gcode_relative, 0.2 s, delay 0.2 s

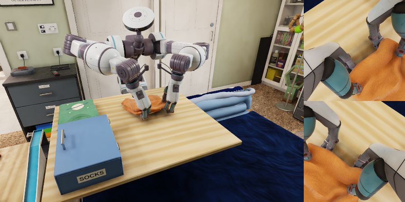R 830 -217 905, -56 9 -82, 82 19 -54, 35, tips 22 30 153, 30 84 156, 5 87 155. L 827 -80 904, -57 -9 -81, -81 22 55, 36, tips 22 -30 154, 30 -84 156, 6 -89 156. Base. Camera 1661 -479 1407, -83 32 -46, 37 93 -2

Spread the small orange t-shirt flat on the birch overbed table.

T1 G91 G1 X1.2 Y-1.1 Z1.4 A-0.1 B-0.5 C0.4 S62.8
T1 M100 (thumb) -0.3 1.3 1.1
T1 M100 (index) 0.1 -0.6 1.1
T2 G91 G1 X0.8 Y-0.2 Z1.5 A-0.1 B-0.4 C0.1 S63.4
T2 M100 (index) -0.1 1.4 -0.4
